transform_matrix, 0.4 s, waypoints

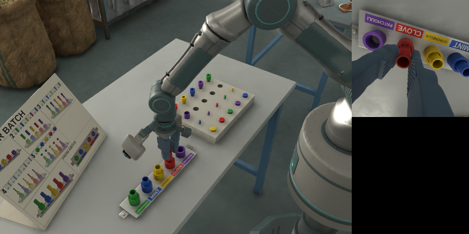R 560 209 77, 0 1 -100, 26 97 1, 21. Base. Camera 220 849 929, 31 -66 -68, -92 -40 -4
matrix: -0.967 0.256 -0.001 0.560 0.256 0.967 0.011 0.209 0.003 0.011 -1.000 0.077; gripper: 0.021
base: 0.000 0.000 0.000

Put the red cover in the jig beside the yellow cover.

matrix: -0.967 0.256 0.000 0.560 0.256 0.967 0.012 0.209 0.003 0.012 -1.000 0.057; gripper: 0.014
